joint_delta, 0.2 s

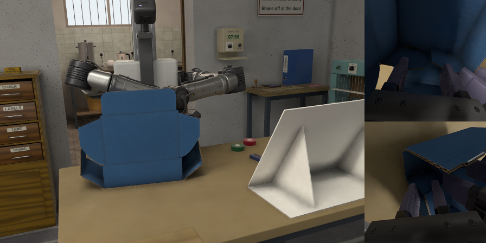R joints 106 7 -109 103 66 -74 11, 527 60 75, 56 1 -83, 83 2 56, 26. L joints 98 17 -98 76 97 -85 -32, 610 61 84, 2 0 -100, -100 -2 -2, 60. Torso joints 173. Base. Camera 1623 -72 431, -96 15 -24, 16 99 -3

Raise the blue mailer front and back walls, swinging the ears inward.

R506521514529524488522530 L493497499493504499495501 T499 B500500500
